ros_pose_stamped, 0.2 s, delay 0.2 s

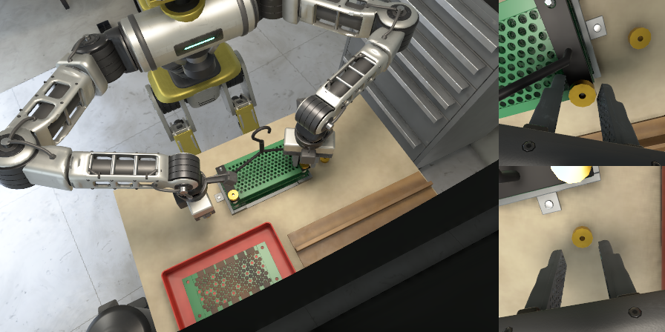R 397 -147 60, 0 0 -100, 100 0 0, 35. L 409 130 79, 0 0 -100, 52 85 0, 34. Base. Camera 705 -120 850, -41 14 -90, 43 90 -5
right_pose: {position: {x: 0.3970, y: -0.1474, z: 0.0599}, orientation: {x: -0.709, y: -0.706, z: 0.001, w: 0.001}}
right_gripper: {position: 0.0347}
left_pose: {position: {x: 0.4091, y: 0.1299, z: 0.0786}, orientation: {x: 0.272, y: 0.962, z: 0.000, w: 0.002}}
left_gripper: {position: 0.0340}
base: {forward: 0.0000, left: 0.0000, turn_left: 0.000}

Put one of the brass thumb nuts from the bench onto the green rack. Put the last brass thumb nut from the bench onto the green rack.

right_pose: {position: {x: 0.3972, y: -0.1474, z: 0.0600}, orientation: {x: -0.709, y: -0.705, z: 0.001, w: 0.000}}
left_pose: {position: {x: 0.4074, y: 0.1400, z: 0.1146}, orientation: {x: 0.011, y: 1.000, z: 0.000, w: 0.003}}
base: {forward: -0.0001, left: 0.0000, turn_left: 0.000}
